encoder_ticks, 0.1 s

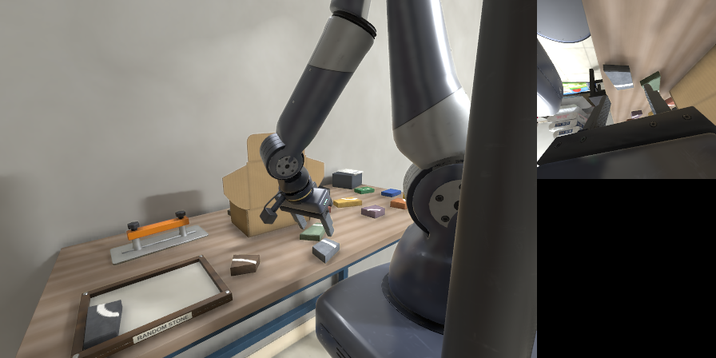R joints -40 21 126 -44 51 -42, 313 56 81, 25 -50 -83, 90 43 0, 62. Torso joints 519. Base. Camera -143 374 322, 89 -40 -21, -41 -91 -5
1591,2288,3483,1549,2633,1573,62,519,0,0,2048

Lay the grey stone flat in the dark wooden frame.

1607,2300,3499,1530,2619,1598,65,519,0,0,2048
